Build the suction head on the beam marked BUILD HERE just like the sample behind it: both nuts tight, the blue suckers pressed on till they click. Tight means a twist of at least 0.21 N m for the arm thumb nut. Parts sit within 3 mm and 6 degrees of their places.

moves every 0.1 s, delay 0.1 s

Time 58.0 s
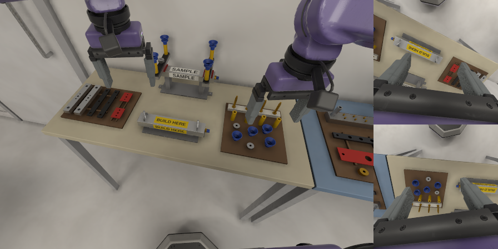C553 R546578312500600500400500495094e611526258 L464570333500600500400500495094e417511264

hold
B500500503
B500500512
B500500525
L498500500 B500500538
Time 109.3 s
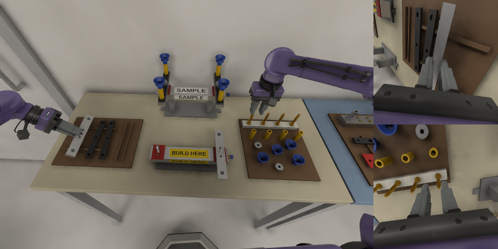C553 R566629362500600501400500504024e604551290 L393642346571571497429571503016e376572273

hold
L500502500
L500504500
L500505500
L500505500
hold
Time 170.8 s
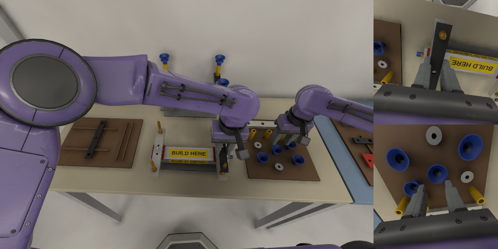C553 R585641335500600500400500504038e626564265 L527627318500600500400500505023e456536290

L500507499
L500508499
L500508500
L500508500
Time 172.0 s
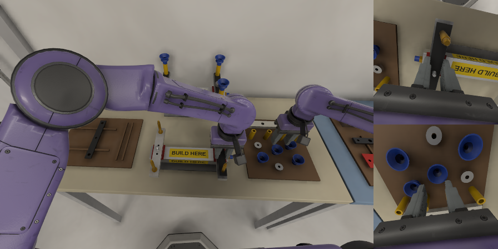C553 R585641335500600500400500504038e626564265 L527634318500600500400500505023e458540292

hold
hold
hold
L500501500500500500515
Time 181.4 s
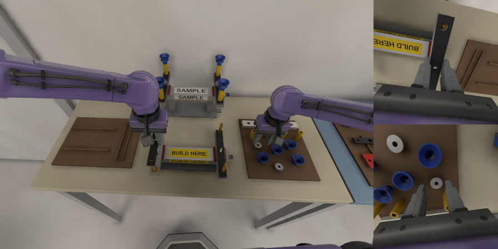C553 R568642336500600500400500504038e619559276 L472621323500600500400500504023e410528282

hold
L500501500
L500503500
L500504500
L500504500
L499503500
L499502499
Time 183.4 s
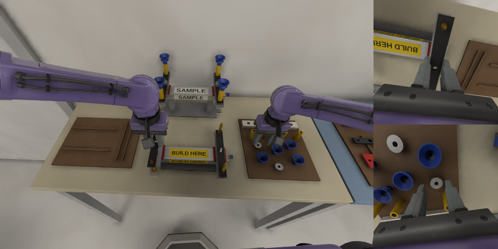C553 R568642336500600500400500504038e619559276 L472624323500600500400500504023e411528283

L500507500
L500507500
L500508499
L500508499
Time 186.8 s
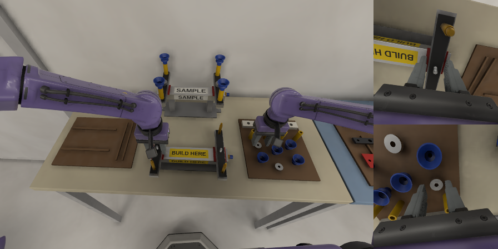C553 R568645336500600500400500504038e619559276 L472636323500600500400500504036e413533287

R499519499 L500499500
R500512499 L500495500
R500506500500500500462 L498489500
R500502500 L493478500500499500500
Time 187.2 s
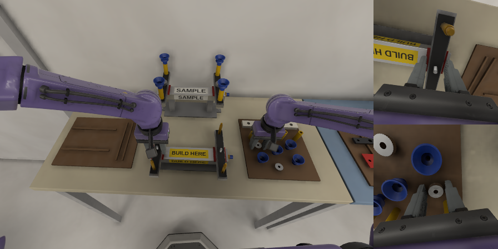C553 R567651336500600500400500505038e618561278 L472635323500600500400500504036e413533287

L486470501500497500500
L478470501500491500500
L471477502500485500500e478490479
L465486502500480500500e478493480
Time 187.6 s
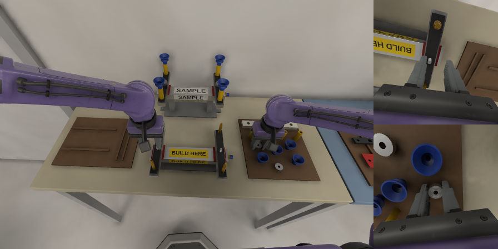C553 R567651336500600500400500505027e618561279 L468627324500600500400500500036e410529283

R500499500 L461493503500477500500e478495481
R500494500 L459497503500475500500e480495481
R500486500 L458499502500475500500e481496481
R499471500 L457499502500475501500e482497482
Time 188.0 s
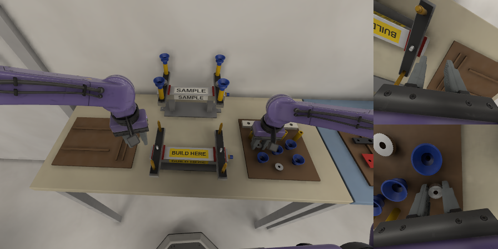C553 R568650336500600500400500505027e618561278 L457624324501600500403501476036e403527277

R497457499 L457499502500475501500
R491445499e502485491 L457499503500475501500
R484438498 L458499503500474500504
R472438497 L458499503500474500500
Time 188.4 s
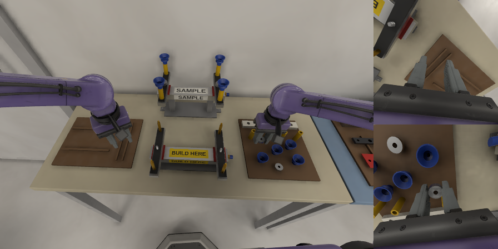C553 R566638336500600500400500505027e619558276 L443624325500600500413500451036e397526271

R461442496 L458499503500474500497e486499483
R449453495 L457499502500475500500e487500484
R440464494 L457500502499475500500e488501485
R433478493 L459499503500476501507e490500486
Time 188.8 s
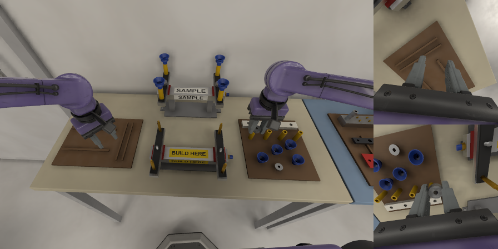C553 R554621335500600500400500505027e615549277 L431624326500600500429501429040e393526266

R430489493 L463500503500478501500
R428497493e453482532 L471499502500483501500
R427503493e450487532 L479500501500488500500
R426505492e447491531 L488499501500493500500
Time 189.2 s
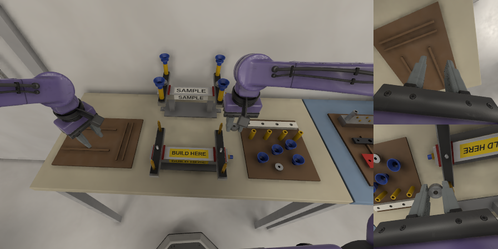C553 R534617333501600500400501505027e602541286 L420624327500600500447500415037e390526262

R426507492e444493529
R427507492e442495526
R427507492e440498523
R427507493e438501519
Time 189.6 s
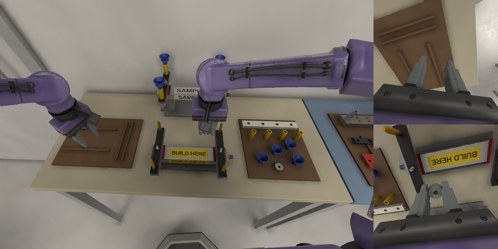C553 R511619331501600500400501505027e585538295 L418624327500600500451500413037e389526261

R426507493e437504516
R426507493e436507512
R428508493e437509509
R437512493e444512506
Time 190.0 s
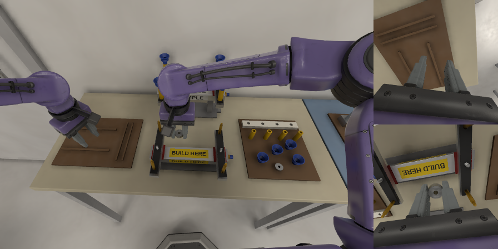C553 R489620329501600499400501505027e566538301 L418624327500600500451500413037e389526261

R449517495e454515505
R467520497
R481520498
R492514500
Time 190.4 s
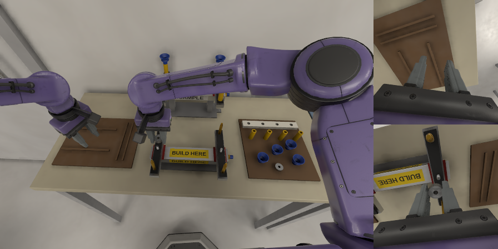C553 R474625327501600500400501505027e550543303 L418624327500600500451500413037e390526261

hold
R500503500
L500500499
hold
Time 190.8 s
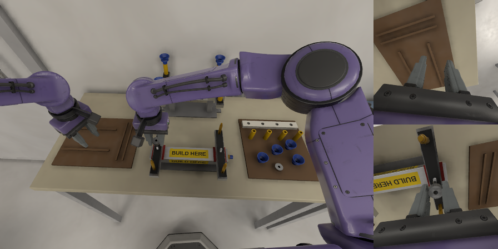C553 R472628327500600500400500505027e548544303 L418624327500600500451500413037e389526261

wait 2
R500501499
R500501497
R500502496
R500502495
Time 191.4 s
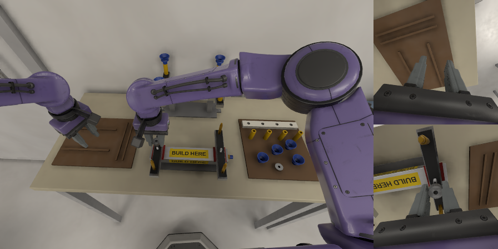C553 R473629326500600500400500505027e548544303 L418624327500600500451500413037e389526260

R500502495
R500502495
R500504496
R500506497
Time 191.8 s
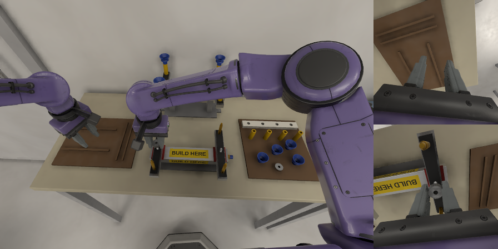C553 R472629325500600500400500505027e548544303 L418624327500600500451500413037e389526260

R500507499
R500508499
R500508500
R500507500
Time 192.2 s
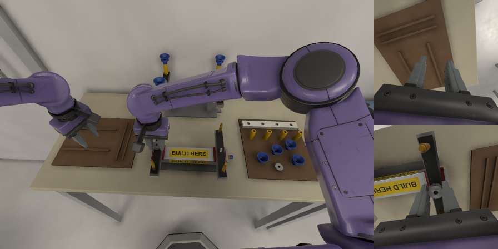C553 R472632325500600500400500505027e547545303 L418624327500600500451500413037e389526261

R501505500
hold
hold
hold
R500500500
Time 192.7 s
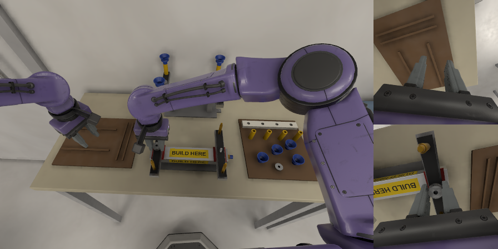C553 R473633325500600500400500505027e547545304 L418624327500600500451500413037e389526261

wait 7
R500500500500500500514
R500500500500500500511
hold
hold
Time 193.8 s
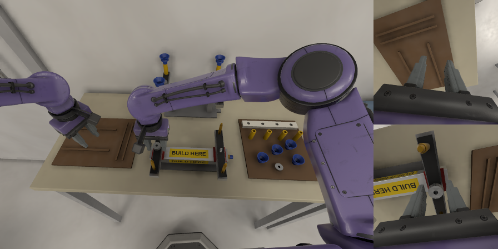C553 R472633325500600500400500505039e547545303 L418624327500600500451500413037e389526261

R500499500
R501494500
R502487500
R506476499
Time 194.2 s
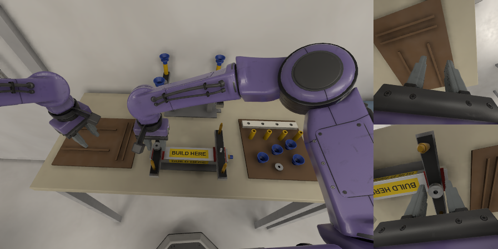C553 R472632325500600500400500505038e547545303 L418624327500600500451500413037e389526260

R512470498500498500500
R526474497500492500500e530485496
R540484496500486500500e543491499
R555495495500480500500e555498500
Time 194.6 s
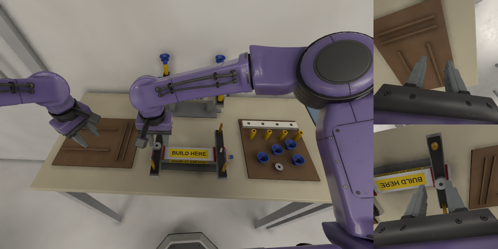C553 R477624324500600500400500501038e551540302 L418624327500600500451500413037e389526261

R563502494500477500500e562502498
R567506493500475500500e566506494
R569507492500474499500e567509491
R569508492500474499500e566513487
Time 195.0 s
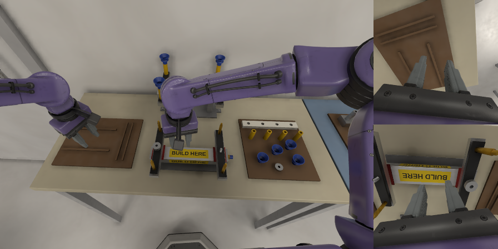C553 R495624322499600501403499477038e569540301 L418624327500600500451500413037e389526260

R569508492499473499500e567515482
R569509492499473499500e566518477
R570508492499473499500e564520472
R570508492500474499500e564523466
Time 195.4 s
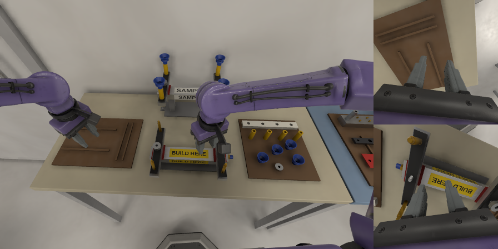C553 R516626320499600500413499451038e590544296 L418624327500600500451500413037e389526260

R570508492500474499500e561525461
R569508492500474499500e558528456
R569509492500474499500e554530451
R569509493500473499500e549532447
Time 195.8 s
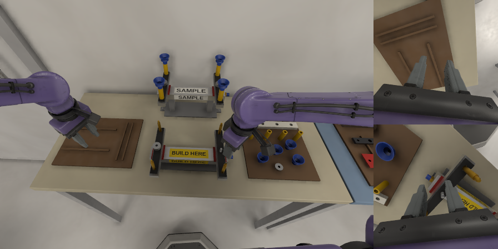C553 R537628318499600501429500429038e609551285 L418624327500600500451500413037e389526261

R570509492499473499500e544534443
R570508492499473499500e538538441
R569508492499474499500
R568509493500475499500
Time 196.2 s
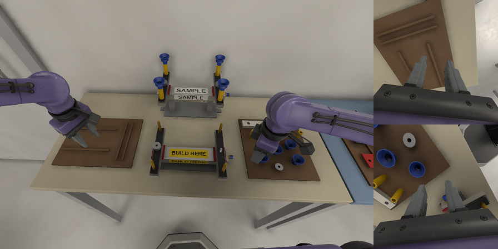C553 R558631316499600500452500412038e624562268 L418624327500600500451500413037e389526260

R564511493500476499500
R552519494500481499500
R538525495500487499500
R522528497
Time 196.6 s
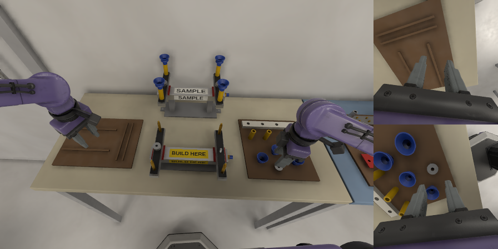C553 R576635314499600500474500403038e630573251 L418624327500600500451500413037e389526261

R511525499
R505517500500499499500
hold
hold
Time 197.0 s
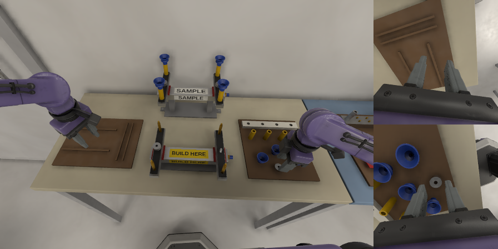C553 R581642313500600500478500402038e631576247 L418624327500600500451500413037e389526261

hold
hold
R500504500 L505500500500499500500
R500508500 L513501500
R500517500 L527501499500497500500
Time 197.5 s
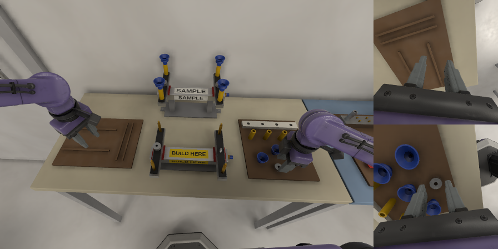C553 R581643313500600500478500402038e631576247 L418624327500600500451500413037e389526261

R500523500 L541501498500495500500e522491514
R500523500 L554501498500494500500e530489519
R500519500 L563502497500493500500e537489522
R500511500 L567502497500493500500e542488524
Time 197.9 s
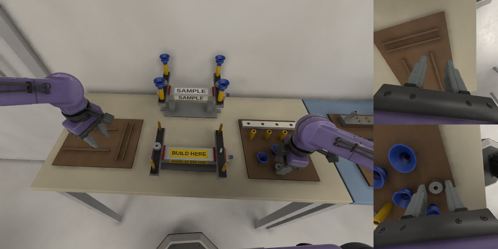C553 R581648313500600500478500402038e631575248 L428624327500600500455500411037e395523265

R500506499500500500462 L569503496500492500500e546490524
L570503496500492499500e547492523
L570503496500492499500e548494521
L567502497500492499500e547496518
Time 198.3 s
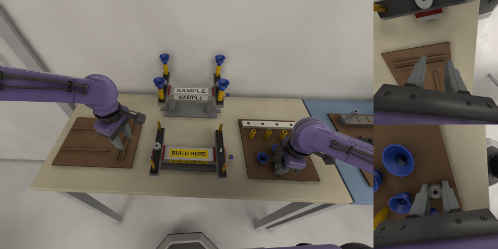C553 R581651313500600500478500402026e631575249 L448625326499600500462500408037e409519272

L561502497500493499500e543498515
L548501498500494499500
R500499500 L534501498
R500494500 L520500499
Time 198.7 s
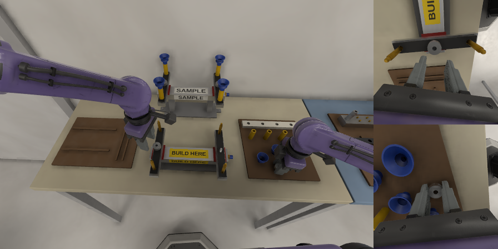C553 R581651313500600500478500402026e631575249 L467626325499600500469500405037e423518277

R499486500
R494472501
R487461502500498500500
R481460502500492500500
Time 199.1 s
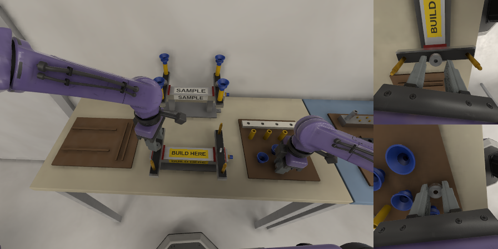C553 R580648313500600500478500402026e631575248 L472626325500600500471500404037e426518278

R475466503500485500500
R471476503499479500500
R468483504500476500500
R466488504500475500500
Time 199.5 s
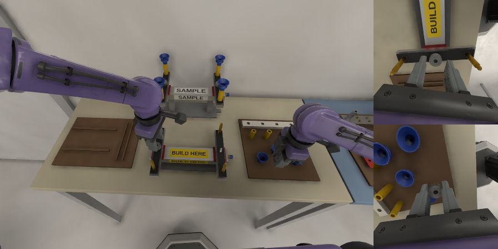C553 R574637314500600500490500401026e630572253 L473626325500600500471500404037e426518278

R465490504500475500500
R465492504500475500500
R464493504500475500500
R464493504500474500500
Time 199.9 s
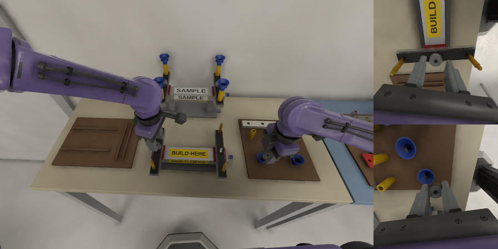C553 R563633316500600500516500401026e627566262 L473626325500600500471500404037e426518278

R464493504500474501500
R464493504500475501500
R464493503500475501500
R464493504500475500500
